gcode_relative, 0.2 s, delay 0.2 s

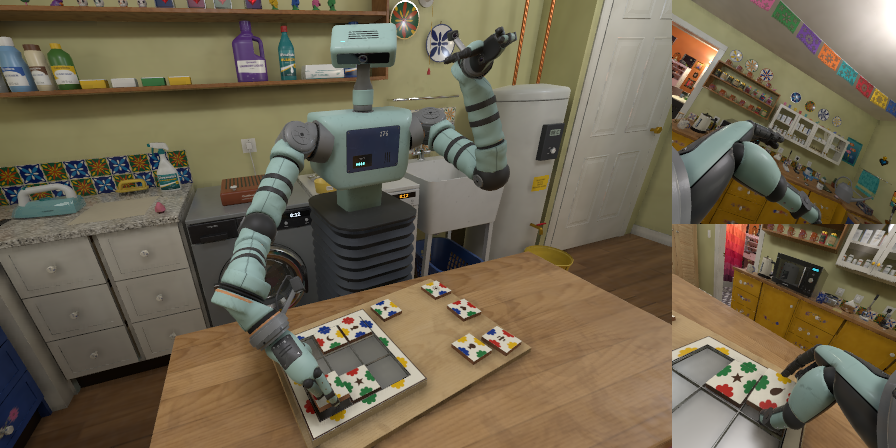R 612 -382 56, 4 44 -90, 100 6 7, 31, tips 12 9 105, 12 68 105, 5 38 53. L 452 2 548, 32 -94 -10, -91 -28 -30, 81, tips 13 10 103, 18 -89 104, 3 -89 105. Camera 941 -482 487, -85 34 -40, 39 92 -5

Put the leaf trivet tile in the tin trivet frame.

T1 G91 G1 X0.1 Y0.2 Z-2.1 A0.0 B0.0 C0.0 S16.4
